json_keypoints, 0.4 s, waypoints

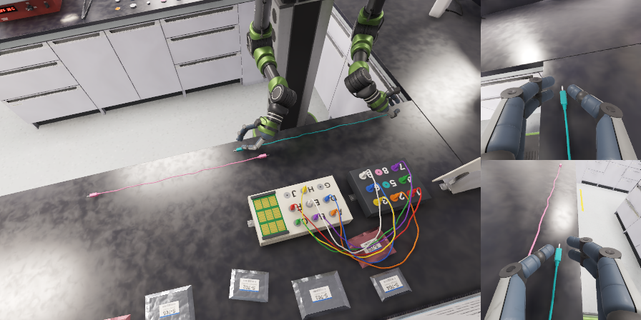R 379 -406 55, -1 -85 -53, -96 -13 23, 20, tips 0 -19 145, 12 17 146, -12 18 146. L 384 251 55, 0 85 -53, 96 -14 -23, 20, tips 0 19 145, 12 -18 147, -12 -18 147. Base. Camera 972 -511 920, -51 7 -86, 24 97 -6
{"right": {"points": [380.5, -304.0, 117.7, 398.2, -403.6, 50.0, 359.8, -408.7, 59.3], "thumb": [0.0, -19.1, 145.4], "index": [11.5, 17.5, 146.4], "middle": [-11.5, 18.2, 146.5]}, "left": {"points": [384.8, 149.1, 117.9, 403.5, 248.4, 50.2, 365.4, 253.9, 59.3], "thumb": [0.0, 18.8, 145.2], "index": [11.5, -17.7, 146.7], "middle": [-11.5, -17.9, 146.7]}, "base": [0.0, 0.0, 0.000]}

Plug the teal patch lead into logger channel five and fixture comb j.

{"right": {"points": [383.1, -308.3, 78.9, 399.7, -408.7, 12.1, 361.1, -413.2, 21.2], "thumb": [0.0, -19.2, 145.1], "index": [11.5, 17.0, 146.1], "middle": [-11.5, 18.5, 146.7]}, "left": {"points": [384.3, 147.7, 78.4, 403.7, 247.3, 11.5, 365.8, 253.1, 20.6], "thumb": [0.0, 18.9, 145.2], "index": [11.5, -17.1, 146.7], "middle": [-11.5, -18.6, 146.6]}, "base": [0.0, 0.2, 0.000]}
